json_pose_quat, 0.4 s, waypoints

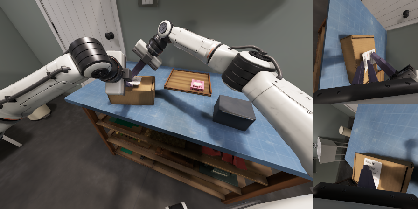R 663 4 105, 19 65 -74, -20 -71 -68, 0. L 588 10 114, 74 -20 -64, 62 -17 77, 13. Base. Head -13 41. Camera 151 -18 353, 73 -16 -66, -22 -98 0
{"right": {"position": [0.663, 0.004, 0.105], "rotation": [0.359, -0.923, 0.131, -0.050], "gripper": 0.000}, "left": {"position": [0.588, 0.010, 0.114], "rotation": [0.336, 0.720, 0.551, 0.256], "gripper": 0.013}, "base": [0.000, 0.000, 0.000], "head": [-0.219, 0.721]}

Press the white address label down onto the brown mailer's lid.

{"right": {"position": [0.665, 0.003, 0.101], "rotation": [0.356, -0.924, 0.131, -0.051]}, "left": {"position": [0.585, 0.011, 0.117], "rotation": [0.335, 0.720, 0.552, 0.256]}}
